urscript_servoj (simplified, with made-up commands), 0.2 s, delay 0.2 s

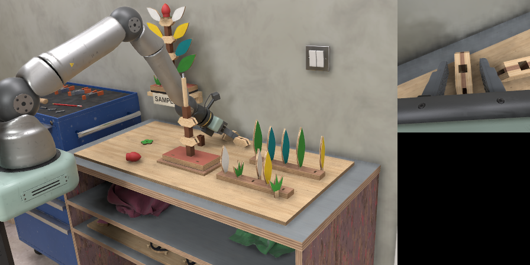R joints 7 62 1 90 -152 24 -17, 753 -123 31, 72 -27 -64, -35 -94 0, 46. Torso joints 559. Base. Camera -467 -1065 593, 70 63 -33, 65 -76 -8
servoj([0.1245, 1.0902, 0.0136, 1.5644, -2.6553, 0.4168, -0.3040])
rq_move(149)
set_torso([0.559])
set_base([0.000, 0.000, 0.0000])

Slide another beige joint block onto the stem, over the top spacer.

servoj([0.1245, 1.0967, 0.0136, 1.5555, -2.6551, 0.4145, -0.3053])
